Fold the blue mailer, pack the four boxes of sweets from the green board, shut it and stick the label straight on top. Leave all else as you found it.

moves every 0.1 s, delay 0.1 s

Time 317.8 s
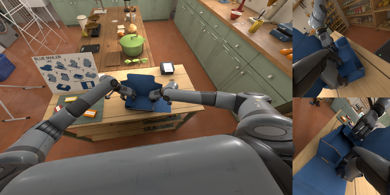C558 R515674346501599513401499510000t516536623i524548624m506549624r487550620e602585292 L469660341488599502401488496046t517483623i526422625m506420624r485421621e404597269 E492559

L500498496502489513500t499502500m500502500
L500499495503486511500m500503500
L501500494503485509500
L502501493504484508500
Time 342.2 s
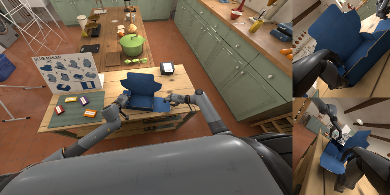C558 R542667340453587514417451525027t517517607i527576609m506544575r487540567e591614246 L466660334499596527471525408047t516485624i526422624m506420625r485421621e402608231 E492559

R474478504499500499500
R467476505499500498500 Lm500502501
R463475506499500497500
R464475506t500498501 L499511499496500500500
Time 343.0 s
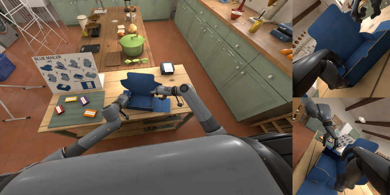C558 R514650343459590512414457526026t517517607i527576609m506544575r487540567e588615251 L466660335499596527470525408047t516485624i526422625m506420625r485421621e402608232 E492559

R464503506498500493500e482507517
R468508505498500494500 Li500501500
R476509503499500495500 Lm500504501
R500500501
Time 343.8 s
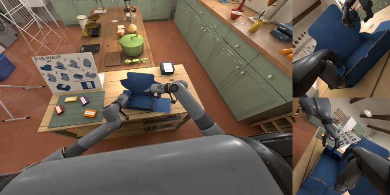C558 R517646342467594511410466527027t517517607i527576609m506544575r487540567e589614254 L466659335499596527470525408047t516485624i526422625m506421625r485421621e402608232 E492559

R547498496e519491485
R549501494499499500500e517491484
R549503492499498500500 Lm500504501
R549505491499497499500
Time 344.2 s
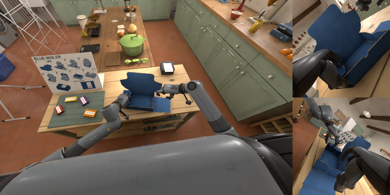C558 R538646339467594510410466526027t517517607i527576609m506544575r487540567e597610247 L466659335499596527470525408047t516485624i526422624m506421625r485421621e402608232 E492559

R548506489499497498500
R548507488499496498500 Li500499501m500505501
R543506489499496498500
R526504494
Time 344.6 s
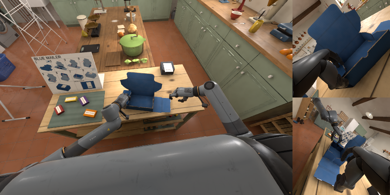C558 R558649334469595508407468521027t517517607i527576609m506544575r487540567e604605241 L466659335499596527470525408047t516485624i526421625m506421625r485421621e402608232 E492559

R508502499
hold
R499501502
R498504502499500499500
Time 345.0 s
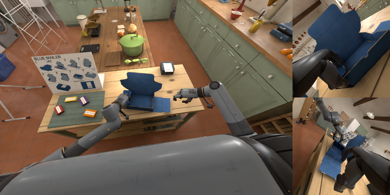C558 R558649333470595507407469521027t517517607i527576609m506544575r487540567e604605241 L466659335499596527470525408047t516485624i526421625m506421625r485421621e402608232 E492559

R488520508498502495500 Lm500505500
R478536515497505491500 Li500501499
R476542515498505491500
R480540512499504492500
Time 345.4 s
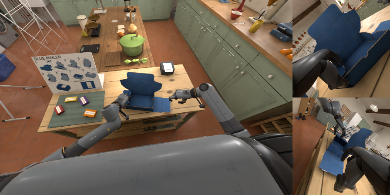C558 R551662338479598505406478526027t517517607i527576609m506544575r487540567e601608246 L466660334499596527470525408047t516485624i526422624m506421624r485421621e402608232 E492559

R486537507 Lm500505501
R491533503
R493526501
R494516501 Li500500501
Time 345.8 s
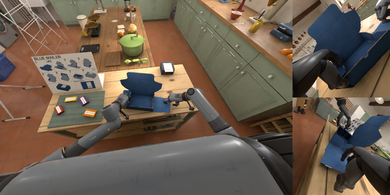C558 R547676340483598505406482528027t517517607i527576609m506544575r487540567e596611250 L466660335499596527470525408047t516485624i526422624m506421624r485421621e402608232 E492559

R493507501 Lm500506501
R492502501500500501500
R491501502500500502500
R491501502501500503500
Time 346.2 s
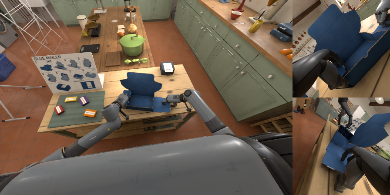C558 R543677340481598506406480528027t517517607i527576609m506544575r487540567e594612250 L466659335499596527470525408047t516485624i526421625m506421625r485421621e402608232 E492559

R494499501502500506500
R498497501502500508500
R500496501502500509500
R500495501503500509500 Lm500506500
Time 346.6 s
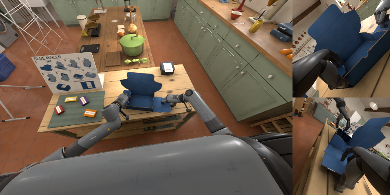C558 R542675340471595508409470528027t517516607i527576609m506544575r487540567e593613249 L466659335499596527470525408047t516485624i526422625m506421625r485421621e402608232 E492559

R500495501503500509500
R500494501502500509500 Li500500499
R500494501502500509500
R499494501502500508500
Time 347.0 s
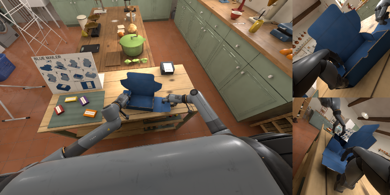C558 R542672340457590513414456526027t517516607i527576609m506544575r487540567e592613248 L466659335499596527470525408047t516485624i526422624m506421624r485421621e402608232 E492559

R499495500502500506500
R499496501501500504500
R498496501
R497494501500500502500
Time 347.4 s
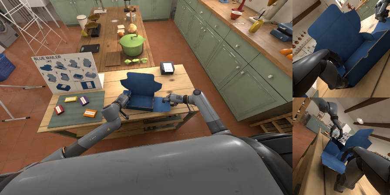C558 R541670340453587514417451525027t517516607i527576609m506544575r487540567e591614247 L466659335499596527470525408047t516485624i526422624m506421624r485421621e402608232 E492559

R495492501 Li500500501
R492490502
R489487502
R485485503500500499500
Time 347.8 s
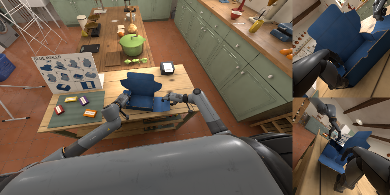C558 R537665341452587514417450525027t517516608i527576609m506544575r487540567e591614246 L466659335499596527470525408047t516485624i526421625m506421624r485421621e402608232 E492559

R480483504499500497500
R476481504498500496500t499501500
R473479504499500497500 Li500501500
R472478504
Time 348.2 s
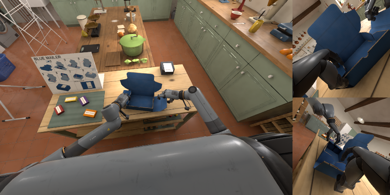C558 R529657342456589513415454526027t517517608i527576609m506544575r487540567e592613247 L466659335499596527470525408047t516485624i526421625m506421624r485421621e402608232 E492559

R470479505t500501500
R466482506
R464490506499500498500t501501500r500500499 L498511498
R464497506498501496500e484506513
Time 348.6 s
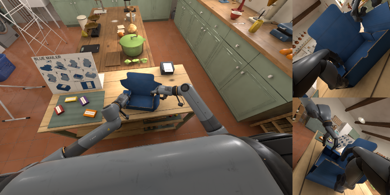C558 R515649343458590513414456525028t517516608i527576609m506544575r487541567e589615252 L466660335499596527470525408047t516485624i526422625m506421625r485421621e402608232 E492559

R465503506498501495500t501502500r500499499
R467506505498500494500
R472508504499500495500m500499500 Li500501499
R476509504499500496500
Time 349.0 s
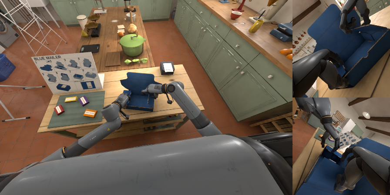C558 R502651345465593510411464527027t517516608i527576609m506544575r487540566e582617258 L466660335499596527470525408047t516485624i526422625m506421624r485421621e402608232 E492559

R486507503
R495504501
Rt500501499
hold
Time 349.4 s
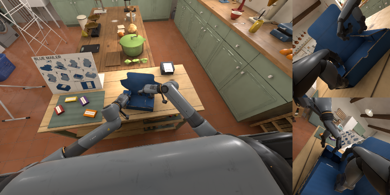C558 R499652345467594510410466527026t517517607i527576609m506544575r487540566e580617260 L466660335499596527470525408047t516485624i526422624m506421624r485421621e402608232 E492559

R499501501 Li500500501
Lm500505501
R503499501
R517492499t500500501
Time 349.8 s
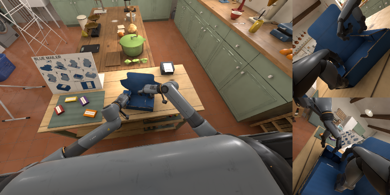C558 R500652345467594510410466527025t518518607i527576609m506544575r487540566e581617259 L467660335499596527470525408047t516485624i526421625m506421625r485421621e402608232 E492559

R530487498t500499501
R537486497
R540488497e520493486
R543493496
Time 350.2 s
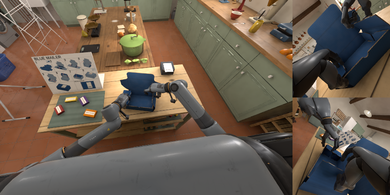C558 R516646343467594510410465527026t517517608i527576609m506544575r487540566e589614255 L466660335499596527470525408047t516485624i526421625m506421625r485421621e402608232 E492559

R545496495
R546499494
R546501493499499499500 Li500501499
R546503491499497499500
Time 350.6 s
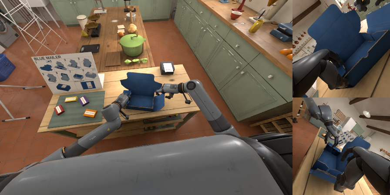C558 R534645340468594510410466527026t517517608i527576609m506544575r487540566e598610248 L466660335499596527470525408047t516485624i526422625m506421625r485421621e402608232 E492559

R545505489499496498500
R545506488499496498500
R539505489499497498500
R522503494499498499500
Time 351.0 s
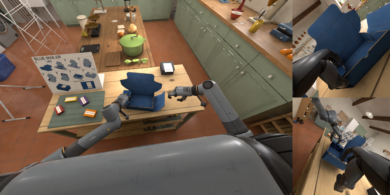C558 R554647334469595508408468522026t517517608i527576609m506544575r487540566e604605242 L466660335499596527470525408047t516485624i526422624m506421625r485421621e402608232 E492559

hold
Li500500501
hold
Lm500505500
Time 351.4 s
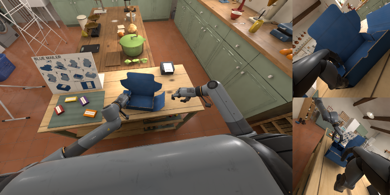C558 R555648334470595507407469521026t517517608i527576609m506544575r487540566e605604242 L466660335499596527470525408047t516485624i526421625m506421624r485421621e402608232 E492559

hold
Rt500499501i500502503m500500501
Rt500494509i501509511m500502515r500499508
Rt499483515i501520515m500517536r500503529
Rt500476512i502525510m500548544r498531550
Rt500479504i501515503m500558530r496558544
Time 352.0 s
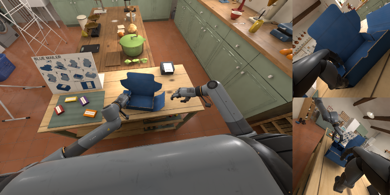C558 R555648334470595507407469521064t517500622i528599625m506562614r487545600e605604242 L466660335499596527470525408047t516485624i526421625m506421624r485421621e402608232 E492559

Ri501506500m500538511r495556522 Lm500506501
Rt500494499i500502499m500519500r497531504
Rm500508500r499515498 Li500501499
Rr499509498
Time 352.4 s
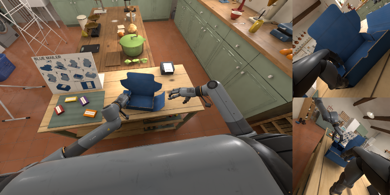C558 R555647334470595507407469521096t517487622i529606623m506605625r483601623e605604242 L466660335499596527470525408047t516485624i526422625m506421625r485421621e402608232 E492559

hold
hold
hold
R508505499499500498500t500504502i499490502m500496500r500495500
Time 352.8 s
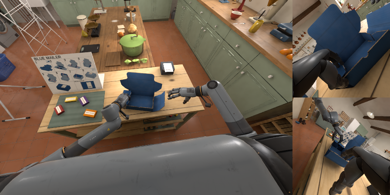C558 R555647334470595507407469521096t517487622i529606623m506607625r482607621e605604242 L466660335499596527470525408047t516485624i526422624m506421625r485421621e402608232 E492559

R514510497499500497500t500509502i499485502m500490500r501490500
R506508499499500497500t500512502i499485501m500489500r501488500 Li500500501
R494504501499500497500t500512501i499489500m500489500r501488500
R489503503499499496500i499490500m500489500r501488500 Lm500505500
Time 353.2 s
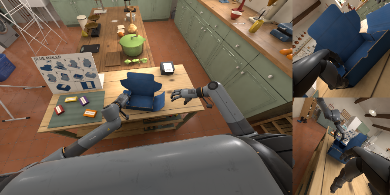C558 R557651333474597506406474522072t517502626i527587625m506593625r483591621e605604242 L466660335499596527470525408047t516485624i526422625m506421625r485421621e402608232 E492559

R490504503i499490500m500489500r501488500
R492504503500500499500t500504499i500496500m500488500r501489500
R493504502t500508500i500496500m500495500r500495500
R494505502t500510500m500495500r500497500
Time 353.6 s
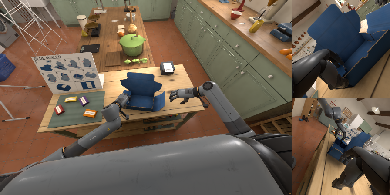C558 R553652334476597505405475521055t517508624i527579625m506581625r484580621e605604243 L466660335499596527470525408047t516485624i526422625m506421624r485421621e402608232 E492559

R494505502t500501500i500499500m500499500
R494506502t500507499i499493499m500494499
R494506501t500500499i500499500m500499500
R494506502t500504500i500501500 Li500501499
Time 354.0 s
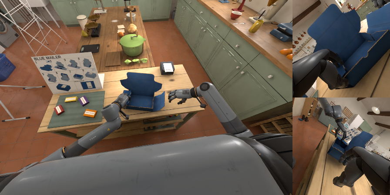C558 R551654334476597505405475521046t517514624i526575625m506577625r485579621e604605244 L466660335499596527470525408047t516485624i526421625m506421624r485421621e402608232 E492559

R495505502m500501500
R495505502t500502500
R492506502
R484510503501500503500
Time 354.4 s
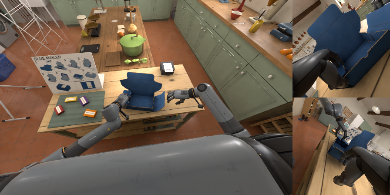C558 R549657335476597505405475521046t517515624i526578625m506578625r485579621e602606245 L466660335499596527470525408047t516485624i526422624m506421624r485421621e402608232 E492559

R475513504501500506500 Lm500506501
R469508504501500507500
R467499505502500507500e484511503 Li500501501
R468494505502500506500e485510502
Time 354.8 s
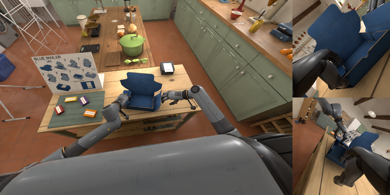C558 R534659337465593508409464520046t517515624i526578625m506578625r485579621e596611246 L466660335499596527470525408047t516485624i526422625m506422624r485421621e402608232 E492559

R469493505501500506500m500501500 Lm500505501
R470495504502500508500
R469498504502500510500
R472502504502500508500
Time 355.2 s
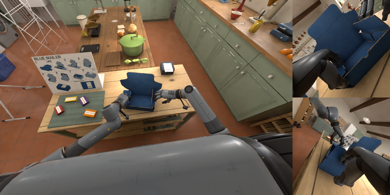C558 R521656338454588510414453519045t517515624i526575624m506579625r485579621e590614248 L466660335499596527470525408047t516485624i526422625m506421625r485421621e402608232 E492559

R475504504i500502500
R479507503499500498500i500504500
R482508503498500492500i500505500
R485509503497500487500 Li500500499
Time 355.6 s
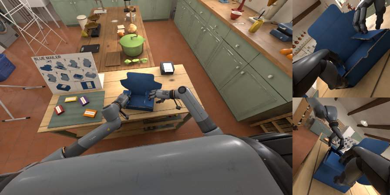C558 R514658339457590509412456520046t517515624i526578624m506578624r485579621e586616251 L466660335499596527470525408047t516485624i526422625m506421625r485421621e402608232 E492559

R489510502497500484500i500501500
R493510502496500482500i500499500
R496510502496500482500
R497510502496500482500
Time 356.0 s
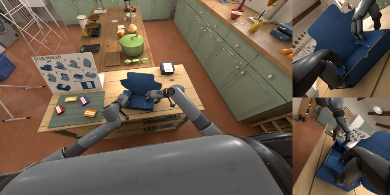C558 R511663340484599503404484521047t517515624i526579624m506579624r485579621e585616258 L466660335499596527470525408047t516485624i526422624m506421625r485421621e402608232 E492559

R498510502496501483500
R498507502498501489500
Rm500499500
R500501501
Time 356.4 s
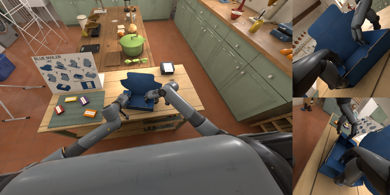C558 R511665340497600501403497523047t517515624i526578624m506579624r485579621e584615262 L467659335499596527470525408047t516485624i526422624m506421625r485421621e402608232 E492559

Rm500499501
hold
R501502501499499500500t500504500i500497500m500499500r500496500 Lm500505500
R503507503499495498500t500505500i500495500m500500499r500495500
